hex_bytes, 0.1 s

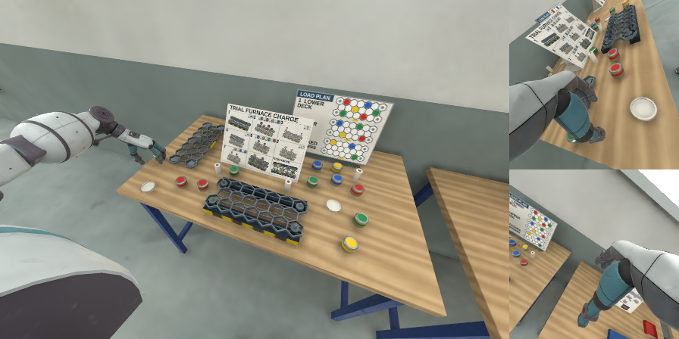R 769 55 178, 0 100 0, 34 0 94, 119, tips 21 -14 152, 30 130 154, 6 130 155. L -504 597 637, 0 100 0, -98 0 -18, 66, tips 21 -15 154, 34 -101 155, 9 -101 154. Base. Head 20 46. Camera 674, 0 72 69, 100 0 0

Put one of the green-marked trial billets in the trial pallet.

8008008008008008000008008008008008008008008008007EC8037C18008007D5710800800800800800800800800800800800800800800
